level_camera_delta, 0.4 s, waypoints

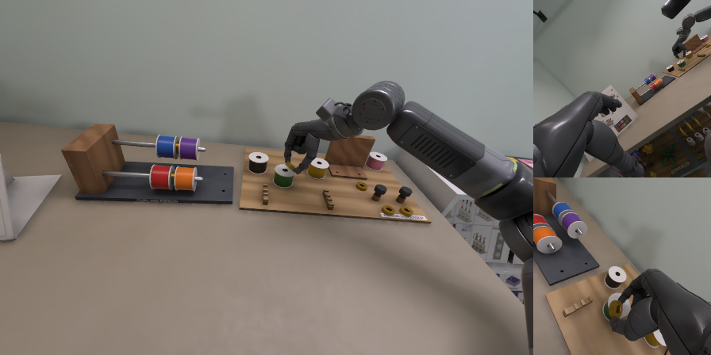R 100 283 459, -19 98 -3, -54 -8 84, 15, tips 15 24 124, 15 65 125, 7 43 67, -10 41 60, -21 41 54. L -323 107 -180, 2 87 50, -3 50 -87, 96, tips 15 12 123, 21 -106 124, 4 -106 125, -13 -107 122, -28 -104 102. Base. Head -24 20. Camera 1173, 7 59 81, 99 -13 0

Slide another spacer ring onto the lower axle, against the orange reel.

R442501487471526535485t501506499i500495499m500500500r500500500l501499501 L500500500 B500500500
